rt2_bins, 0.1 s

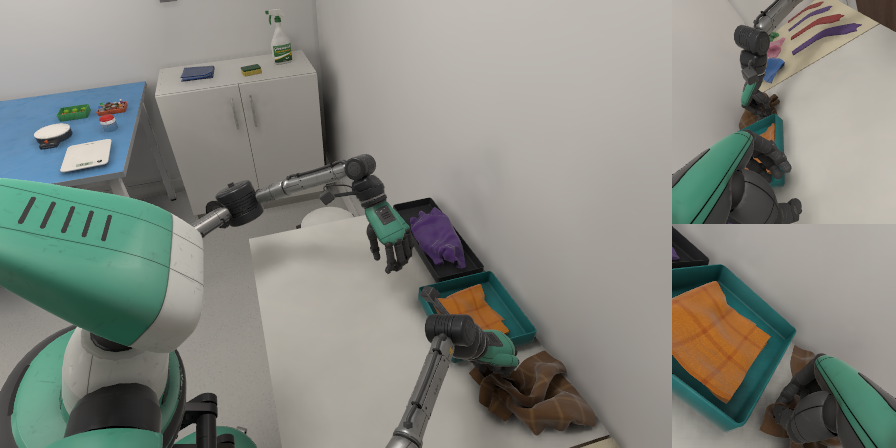R 741 -64 26, 3 0 -100, 100 8 3, 0, tips 16 44 122, 17 54 124, 7 45 63, -10 43 56, -22 41 51. L 616 193 119, 0 0 -100, -33 94 0, 32, tips 15 -23 124, 21 -70 125, 4 -70 125, -13 -71 122, -28 -73 110. Base. Camera 374 -477 802, 16 76 -63, 97 -24 -5

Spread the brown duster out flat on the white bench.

0 125 128 129 128 128 128 255 128 128 128 128 128 128 128 128 128 128 128 128 128 128 128 128 128 128 128 128 128 171 128 128 128 128 128 128 128 128 128 128 128 128 128 128 128 128 128 128
